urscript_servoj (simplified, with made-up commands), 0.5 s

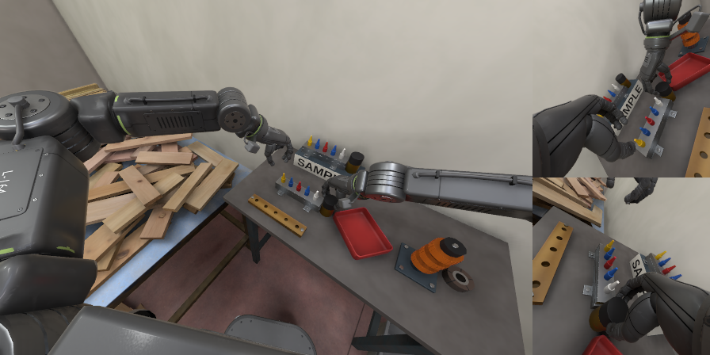R joints 104 50 -119 122 56 -46 58, 485 -127 67, -2 -1 -100, 88 48 -2, 36, tips 11 15 104, 20 63 105, 6 64 105, -8 34 48, -18 34 43. L joints 104 42 -101 108 91 -44 13, 520 45 172, 5 -7 -100, -56 82 -8, 27, tips 13 -19 104, 20 -59 105, 6 -59 105, -8 -34 56, -18 -33 50. Torso joints 704. Base. Camera 134 13 514, 67 12 -73, 17 -98 0
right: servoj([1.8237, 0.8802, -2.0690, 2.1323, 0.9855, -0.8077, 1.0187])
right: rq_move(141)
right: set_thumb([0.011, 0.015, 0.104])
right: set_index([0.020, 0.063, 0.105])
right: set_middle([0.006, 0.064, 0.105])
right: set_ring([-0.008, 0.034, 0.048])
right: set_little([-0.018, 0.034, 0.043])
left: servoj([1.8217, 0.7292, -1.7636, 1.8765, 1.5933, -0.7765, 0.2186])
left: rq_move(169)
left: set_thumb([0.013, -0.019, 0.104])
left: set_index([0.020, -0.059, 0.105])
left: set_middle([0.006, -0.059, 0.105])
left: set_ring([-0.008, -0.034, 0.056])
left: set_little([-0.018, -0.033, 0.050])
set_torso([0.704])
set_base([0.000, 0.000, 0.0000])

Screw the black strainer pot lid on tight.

right: servoj([1.9069, 0.5443, -2.1497, 2.1092, 1.0193, -1.3735, 2.1487])
right: rq_move(188)
right: set_thumb([0.016, 0.032, 0.101])
right: set_index([0.019, 0.052, 0.103])
right: set_middle([0.005, 0.053, 0.102])
right: set_ring([-0.008, 0.035, 0.047])
right: set_little([-0.018, 0.035, 0.043])
left: servoj([1.8214, 0.7309, -1.7638, 1.8777, 1.5927, -0.7757, 0.2183])
left: rq_move(168)
left: set_little([-0.017, -0.033, 0.049])
set_base([0.000, 0.000, 0.0003])
